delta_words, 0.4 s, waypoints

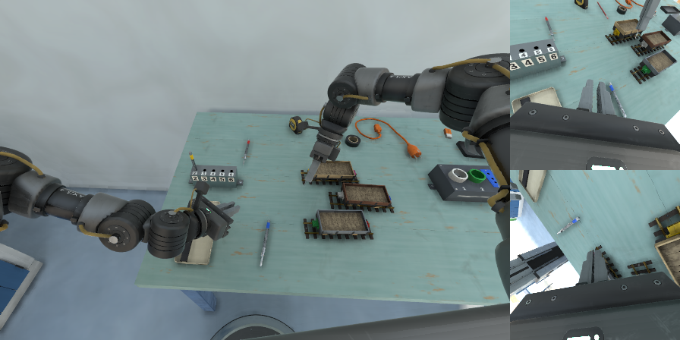R 167 528 417, -31 86 -41, 39 50 77, 1. L -61 538 315, 54 58 62, 77 -2 -64, 9. Base. Head -6 50. Camera 1485, 0 76 64, 100 0 0

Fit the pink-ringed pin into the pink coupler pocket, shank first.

R right 87 down 7 away 44 tipaway 12 ccw 11 tipright 6 open 3 L left 53 away 10 tipnear 7 ccw 4 tipleft 5 open 1 B500500501
